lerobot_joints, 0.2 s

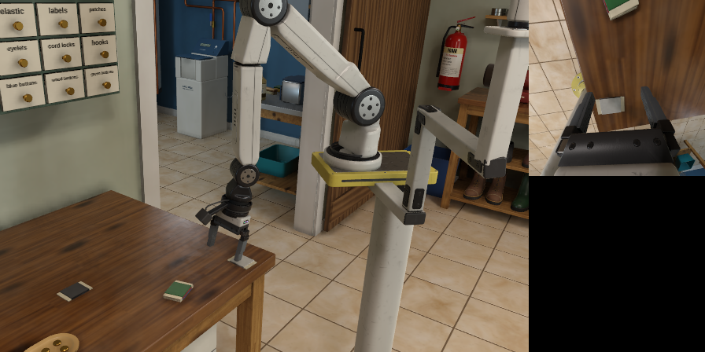R joints -12 45 135 4 -13 -40, 416 60 837, 21 3 -98, 72 -68 14, 68. Camera 529 1030 1401, -19 -91 -37, -98 18 5
{"j1.pos": -11.7, "j2.pos": 44.8, "j3.pos": 135.5, "j4.pos": 4.2, "j5.pos": -12.8, "j6.pos": -39.6, "grip.pos": 100}

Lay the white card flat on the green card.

{"j1.pos": -7.2, "j2.pos": 46.3, "j3.pos": 140.2, "j4.pos": -8.1, "j5.pos": -21.7, "j6.pos": -29.6, "grip.pos": 100}
